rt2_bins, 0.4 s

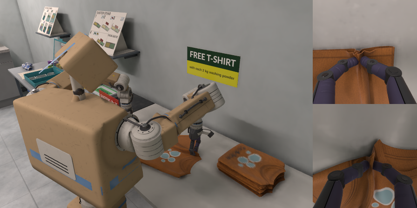R 463 -233 821, 0 0 -100, -100 -2 0, 0, tips 0 1 143, 0 18 144. L 459 197 822, 1 0 -100, 100 1 1, 1, tips 0 -1 144, 0 -18 144. Base. Camera -443 -657 1579, 73 52 -44, 56 -83 -5

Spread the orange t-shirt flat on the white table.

0 120 128 143 128 131 127 255 128 128 128 128 128 128 121 128 142 128 131 127 255 128 128 128 128 128 128 128 128 128
